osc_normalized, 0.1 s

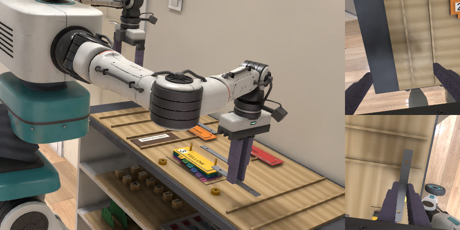R 351 -459 884, 1 0 -100, -100 -1 -1, 17. L 410 179 953, 0 0 -100, 0 -100 0, 128. Base. Camera -401 -1131 1399, 58 73 -35, 80 -58 11

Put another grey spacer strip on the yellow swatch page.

[0.057, 0.175, 0.001, 0.000, 0.000, 0.000, 0.85, 0.000, 0.000, 0.000, 0.000, 0.000, 0.000, -1.00, 0.000, 0.000, 0.000]
